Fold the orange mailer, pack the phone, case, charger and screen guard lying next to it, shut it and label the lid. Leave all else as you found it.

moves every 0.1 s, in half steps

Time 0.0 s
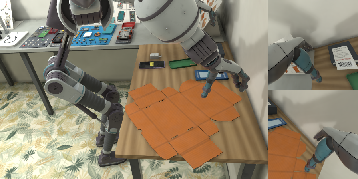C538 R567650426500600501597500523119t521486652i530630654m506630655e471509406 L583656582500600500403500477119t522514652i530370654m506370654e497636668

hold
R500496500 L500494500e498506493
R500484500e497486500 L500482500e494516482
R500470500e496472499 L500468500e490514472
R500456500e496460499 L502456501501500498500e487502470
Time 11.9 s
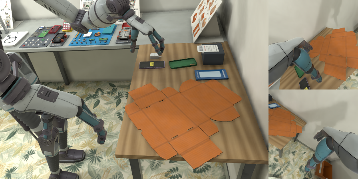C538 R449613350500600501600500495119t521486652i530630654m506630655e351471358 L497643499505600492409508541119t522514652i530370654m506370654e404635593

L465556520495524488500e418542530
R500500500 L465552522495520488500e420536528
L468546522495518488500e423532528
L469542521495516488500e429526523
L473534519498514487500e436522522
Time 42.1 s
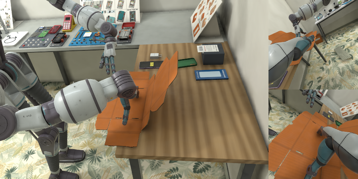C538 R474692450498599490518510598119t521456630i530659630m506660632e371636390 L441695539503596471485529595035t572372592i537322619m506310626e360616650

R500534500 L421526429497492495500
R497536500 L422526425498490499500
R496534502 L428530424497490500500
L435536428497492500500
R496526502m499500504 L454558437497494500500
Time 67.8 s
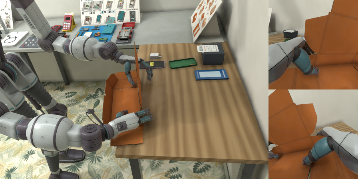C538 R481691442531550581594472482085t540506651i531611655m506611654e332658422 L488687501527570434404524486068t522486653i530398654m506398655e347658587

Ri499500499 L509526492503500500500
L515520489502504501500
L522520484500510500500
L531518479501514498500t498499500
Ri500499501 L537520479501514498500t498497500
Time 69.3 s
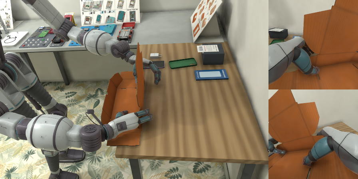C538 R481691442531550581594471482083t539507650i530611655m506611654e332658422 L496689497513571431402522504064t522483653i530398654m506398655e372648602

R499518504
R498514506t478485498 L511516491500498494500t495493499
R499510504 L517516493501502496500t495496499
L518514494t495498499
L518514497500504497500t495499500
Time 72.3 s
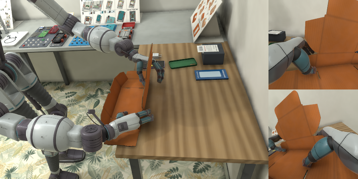C538 R482691440530552580594472482090t538501650i530613654m506611654e333658420 L500686498511571430403524509060t510479652i530398654m506398655e379643607

R498530514497502492500t479491498 L485484532t505505501
R499530513 L489488525t510507501
Ri499498500 L498494514t510506501
L503500503
hold
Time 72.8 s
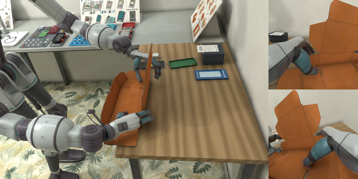C538 R482691440529551581595472483089t538502650i530611654m506611654e333658420 L498684502511571430403525509067t521486653i530398654m506398655e377641612

hold
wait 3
L502504501
hold
hold
Ri500499501
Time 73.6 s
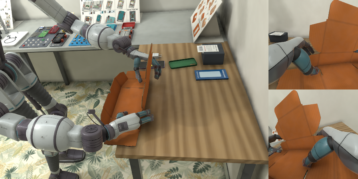C538 R482691440529551581595472483089t538502650i530611654m506611654e333658420 L497684503511571430404525509067t521486653i530398654m506398655e377641612

hold
L504502501500500503500t500501500i500499500m500499500
L502502510496502507500t500505500i500495500m500496500
L500504518492504512500t500508500i500492500m500492500
L498504527491506513500t500511500i500490500m500490500
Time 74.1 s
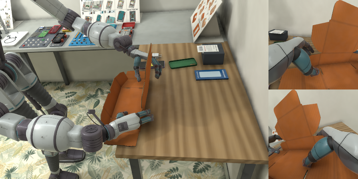C538 R482691440530551581595472483089t538501650i530611655m506611654e333658420 L497684505507569428403520510079t521492653i530392655m506392655e379639616

L496506529490506515500t500511500i500489500m500489500
L498504527490506515500t500511500i500489500m500489500
L498506527491506516500t500511500i500490500m500489500
Ri499498499 L498504527491506516500t501511500i500491500m500489500e539444544
L495504527491506516500t501510498i500491499m500489499e533448539
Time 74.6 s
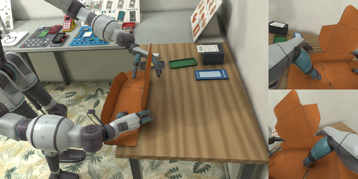C538 R482691440530551581595472483089t538502650i530610655m506611654e333658420 L495684511495563423401508514115t521510653i530374655m506374655e387626627

L493506526491506513500t500510496i500490496m500489497e516468527
L490506523492506512500t500512495i500490495m500489496e498486514
Ri500501500 L489506519494504510500t500513494i500489494m500489494e489498509
L491502513495502506500t502511493i500486491m500489493
L489508509498502506500t500510494i500485491m500489492
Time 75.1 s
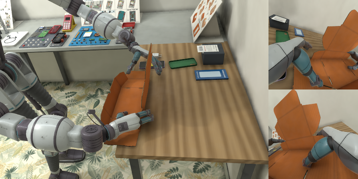C538 R482691440529551581595473483089t538502650i529611654m506611654e333658420 L491685516487558420401501516119t523527645i530359648m506357647e388622632

L489506506t497511493i500487488m500489491
Ri501500501 L489504506t499511491i500487489m500489491
L486508504499502502500t500510491i500488488m500489490
L488508505t501507492i500491491m500492492
L489508504t500505495
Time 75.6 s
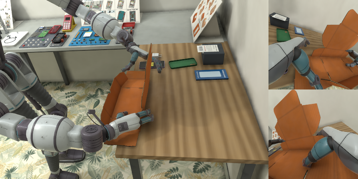C538 R482691440529551581595473483090t538501650i531612655m506611654e333658420 L487686518486557419402500517119t521542632i530341631m505341633e385622633

L489506504
Ri499499500 L487506502t500502498
L486508504
L486506504
L487506502
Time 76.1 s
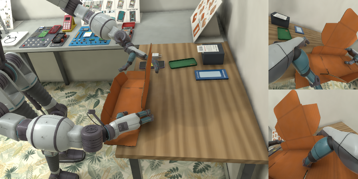C538 R482691440529551581595473483089t538501650i530611655m506611654e333658420 L484686519486557419402500517119t521545630i530340630m505340632e382622635

L489506498
L488510487
L488512477
L492510469
L496506470e517494496
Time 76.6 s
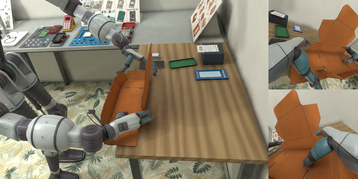C538 R482691440529551581595473483089t538501650i530611655m506611654e333658420 L480688514486557419402500517119t521545630i530340630m505340632e382623635

L498502472500498500500e518492497
L498502475e517494496
L497504473
L500502476
Ri499499499 L500504484
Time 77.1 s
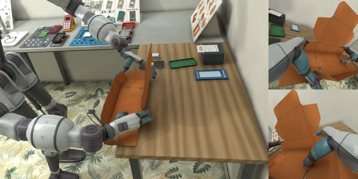C538 R482691440529551581595473483090t538501650i530611655m506611654e333658420 L479688508487557419401500517119t521545630i530340630m505340632e386622633

L502502494
L503502500
Ri500499500
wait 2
Ri500500501 L503504500
hold
L503506500
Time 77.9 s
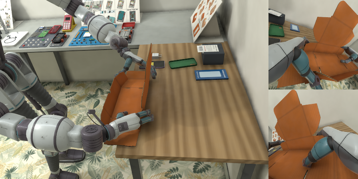C538 R482691440529551581595473483090t538501650i529611655m506611654e333658420 L479688507487557419401500517119t521545630i530340630m505340632e386622633

hold
Ri501499500
hold
hold
L502502501t500496503i500503504m500503504
L503500503502498501500t500493507i500507507m500507507
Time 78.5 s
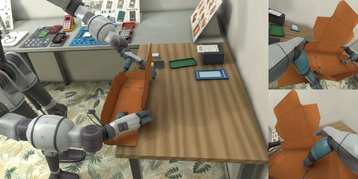C538 R482691440529551581595473483089t538501650i531611655m506611654e333658420 L479688508487557419401500517119t521543631i530342632m505341634e386622633

Ri499500500 L505500504t500490510i500510509m500510509
L505500504500496500500t500489509i500511509m500511509
L503500503t500489508i500511509m500511509
L503502503t500491505i500498498m500511508
L503500503499498502500m500511508
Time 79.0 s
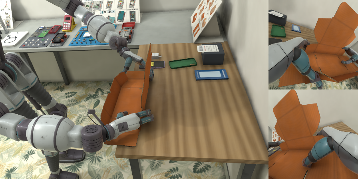C538 R482691440529551581595473483089t538502650i530611655m506611654e333658420 L480687508488557419401500514119t521527644i530352641m506359648e385622633

L505502504t500496502m500511507
L503500503500496500500t500497502m500511505
L505500504t500496502m500499498
Lt500494504
L505500504500498500500t500493504
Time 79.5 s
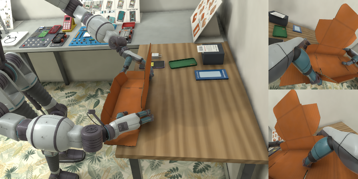C538 R482691440529551581595473483089t538501650i530611655m506611654e333658420 L480687509490557419401500512119t521520649i530348638m505363650e383623633

L505500504t500494504m500498499
L505500504502496501500t500493503
Lt500492503
L500502500t500490502
L503498500500498500500t500490501
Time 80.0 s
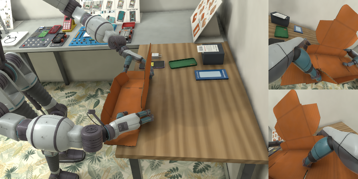C538 R482691440529551581595473483089t538502650i530611655m506611654e333658420 L480686510492558419401500510119t521509653i530348638m505361650e380625633

L501500498499496502500t501497501i500503502m500502501
Lt501486503i499510505m500507501
L503500497500498500500t501472504i499517507m500512502
L504500498500498500500t501468503i499517506m500511502
L501500498500496500500t501477501i500511504
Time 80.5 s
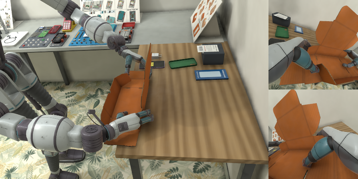C538 R482691440529551581595473483089t538501650i530611655m506611654e333658420 L480685510494557418400500508090t521480657i529366645m505372652e378627632

Lt501484500i500510505m501508503
Lt501488497i500512506m501511504
L503500500500498500500t501491497
Lt501494497i500509504m500508502
Lt503475489i500534503m500534496
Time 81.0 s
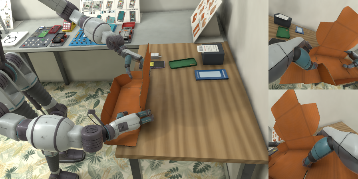C538 R482691440529551581595473483089t538502650i530611655m506611654e333658420 L480685510495558418400500506061t522464654i529380652m506385656e375630631

Lt502483493i500528503m500529497
Lt500496497i500516501m500518497
L503504500t498534505i501503500m500494501
Lt498537505i501496500m500487501
Lt499530503i501494500m500487501
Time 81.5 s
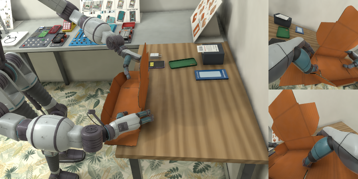C538 R482691440529551581595473483089t538502650i530611655m506611654e333658420 L480685510495558418400500506058t522479653i530400654m506401654e375630631

Li501493500
Li501495500
Li500497500
hold
hold
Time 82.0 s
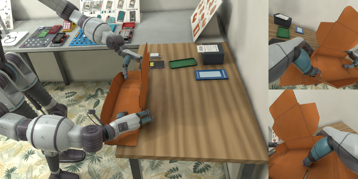C538 R482691440529551581595473483089t538502650i530611655m506611654e333658420 L480685510495558418400500506073t521488653i530393654m506396654e375630631

Li500501500
L501504496i500502500
L500502484500504500500
L500502479499506502500i500502500
L503502484i500502500
hold
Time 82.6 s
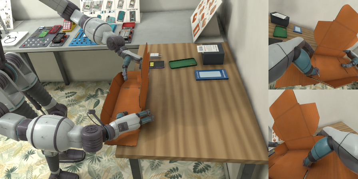C538 R482691440529551581595473483089t538501650i530611655m506611654e333658420 L479685507493557418400500508072t521488653i530395654m506396654e377629630

L501502498i500502500
Li500502501
R503502500500500500500 L503502500
hold
Rt481492498
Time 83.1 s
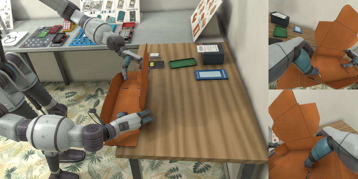C538 R483690440527551582596476483093t531497650i530611655m506611654e334657418 L480685507493557418400500508071t521488653i530397655m506396654e377629630

Rt485495498
Rt485496498
Rt485497498 Li500501499
Rt485496498
hold
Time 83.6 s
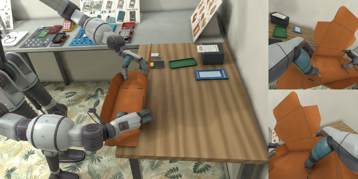C538 R483689440528551581595475483094t531497650i530611655m506611654e333657419 L480685507493557418400500508072t521488653i530396654m506396654e377629630

R497518503497500495500t486498499 L498506493
R494530510495504490500t486497499 L493506478500502500500
R493540518493506486500 L489508464502506501500
Rt485498499 L489506458502506501500i501500500
R498538517495502490500t482495498 L493506462502506501500
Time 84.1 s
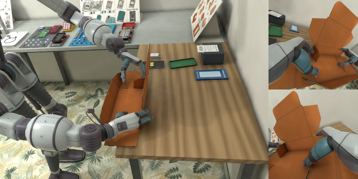C538 R482690440531551580594472481091t536500650i530612654m506611654e332658421 L477685500491557419401500511071t521488653i530396654m506396654e378631627

Rt481495498 L495506464500504500500
Rt481494498 L497502463500504500500
L496502462500504500500
Rt480496499 L498500466500504500500i500499501
Rt482495499
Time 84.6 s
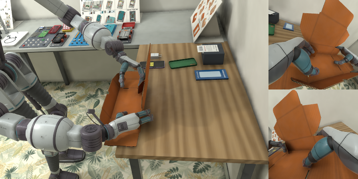C538 R482691440530551580595473482090t537501650i530612654m506611654e332658420 L475685492488558419401500514071t521488653i530396655m506396654e379635621

L503498500
Rt480496499 L506486521
Rt479494499i499498500 L507474541500498500500
Rt481495499 L505466552500496500500i499499499
Rt481496499 L498468551499494502500
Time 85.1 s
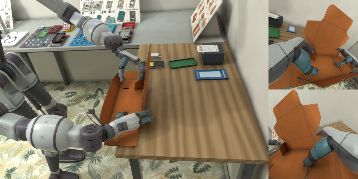C538 R482691440530551581595473482090t538501650i530611654m506611654e332658420 L475680499490558419401500513072t521488653i530396655m506396654e377632626

Rt481495500 L492466549499494502500
Rt481497500 L482468545500494500500
Rt481496500 L475468544500492500500
Rt477497499 L466478542499492502500
R500528516t478497499 L457500534499490502500
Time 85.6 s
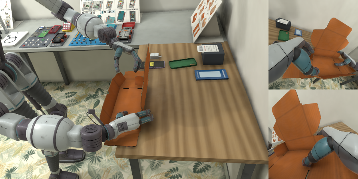C538 R482691441530551581594472482089t539502650i529611654m506611654e332658421 L469672511495557418400500506072t521488653i529395654m506396654e365630635

Rt478496499 L458524524500490500500
Rt479496499i500499501 L472546510
L492554501500496500500
L507558495
Rt479496499 L510554495
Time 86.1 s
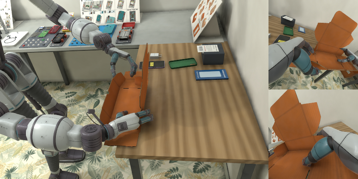C538 R482691441531551581594472482088t539503650i530611655m506611654e332658421 L464683513499557418400500501072t521488653i529395654m506396654e355634634

Ri501499500 L510532498
hold
hold
Rt478497499 L515504495
L529504488500502500500
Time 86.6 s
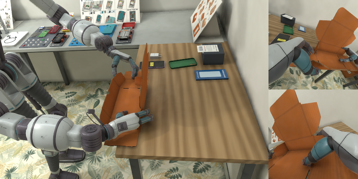C538 R482691441531551581594472482087t539503650i531610655m506611654e332658421 L466685512499557418400500501072t521488653i529395654m506396654e356634632

L537504482
Rt479497499i499500499 L537504479500504503500
Rt479498500 L531504474500506503500
L526500470500508500500
Rt479498500 L516502466500508500500e545490491
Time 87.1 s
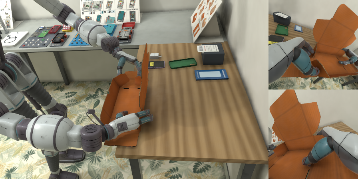C538 R482691441530551581594472482087t539504651i530611654m506611654e332658421 L473685505495557418400500506073t521489653i529395654m506396654e368633630

L512502465500508500500
Rt479499500 L509504463500506500500
L503506460500506500500i501501500
Rt480500500 L501504459t502498500
Rt479500500i500500501 L501502459500504500500
